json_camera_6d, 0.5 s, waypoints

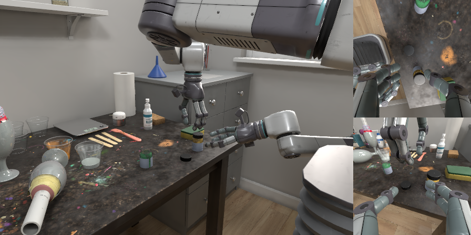R 124 79 865, -87 24 43, 37 -27 89, 56, tips 0 -38 145, 12 36 147, -12 36 146. L 52 20 885, -1 96 29, -57 -25 78, 48, tips 0 33 145, 12 -32 146, -12 -32 146. Camera 404, 2 -96 -29
{"right": {"position": [0.124, 0.079, 0.865], "rotation": [-0.332, -0.932, -0.142, 0.369, -0.267, 0.890], "gripper": 0.056, "thumb": [0.000, -0.038, 0.145], "index": [0.012, 0.036, 0.147], "middle": [-0.012, 0.036, 0.146]}, "left": {"position": [0.052, 0.020, 0.885], "rotation": [-0.822, 0.154, -0.548, -0.569, -0.248, 0.784], "gripper": 0.048, "thumb": [0.000, 0.033, 0.145], "index": [0.012, -0.032, 0.146], "middle": [-0.012, -0.032, 0.146]}}

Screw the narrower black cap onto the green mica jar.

{"right": {"position": [0.124, 0.079, 0.865], "rotation": [-0.339, -0.930, -0.141, 0.362, -0.267, 0.893], "gripper": 0.056, "thumb": [0.000, -0.038, 0.145], "index": [0.012, 0.036, 0.146], "middle": [-0.012, 0.036, 0.147]}, "left": {"position": [0.042, 0.038, 0.875], "rotation": [0.020, 0.293, -0.956, -1.000, -0.008, -0.024], "gripper": 0.049, "thumb": [0.000, 0.034, 0.145], "index": [0.012, -0.032, 0.146], "middle": [-0.012, -0.032, 0.146]}}
